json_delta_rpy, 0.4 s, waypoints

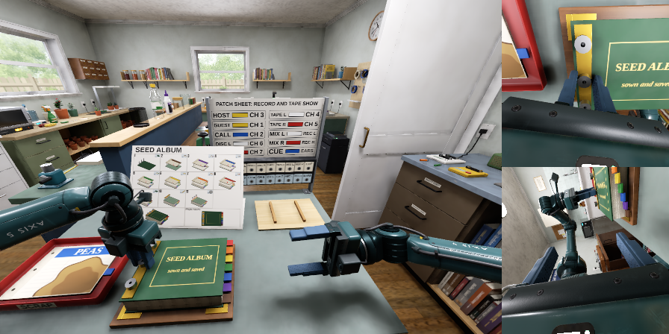R 370 -109 149, -3 100 -6, -1 -6 -100, 96. L 419 247 81, 2 0 -100, -24 -97 0, 26. Base. Camera 121 -4 473, 90 -4 -43, -4 -100 0

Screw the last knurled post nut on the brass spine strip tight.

{"left": {"position": {"x": -0.3, "y": 0.2, "z": 0.6}, "rotation": {"roll": -0.7, "pitch": 0.9, "yaw": 48.5}}, "base": {"forward": -0.1, "left": 0.0, "turn_left": 0.0}}
